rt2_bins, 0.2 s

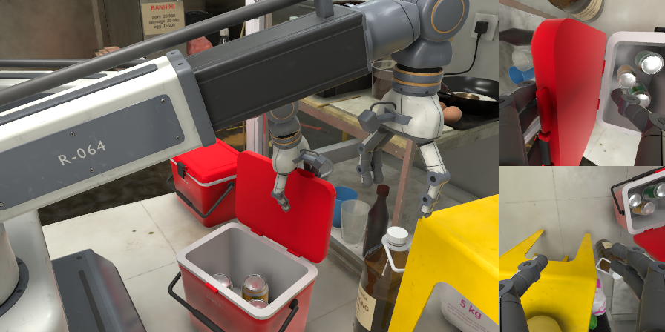R 604 -306 555, 0 0 -100, 0 100 0, 79, tips 0 -52 146, 12 44 147, -12 44 147. L 658 -12 384, 31 9 -94, -91 -26 -33, 73, tips 0 46 145, 12 -44 146, -12 -44 146. Camera 150 -656 864, 45 76 -46, 86 -51 0

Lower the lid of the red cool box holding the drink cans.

0 128 128 128 128 128 128 117 128 132 128 128 128 128 128 128 128 104 121 132 130 126 128 166 128 118 127 128 135 127 128 135 127
